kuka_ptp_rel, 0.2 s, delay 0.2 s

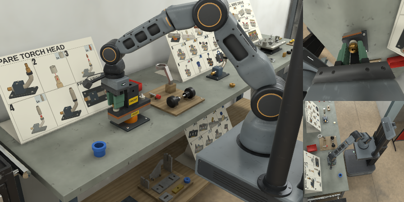R joints -28 33 89 0 58 -58, 508 234 107, 0 0 -100, 100 -7 0, 25. Torso joints 482. Base. Camera -273 878 616, 61 -65 -45, -73 -69 1

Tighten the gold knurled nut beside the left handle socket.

PTP_REL {A1 -0.01, A2 0.08, A3 -0.11, A4 -0.05, A5 0.11, A6 23.85}
GRIP(16.9)
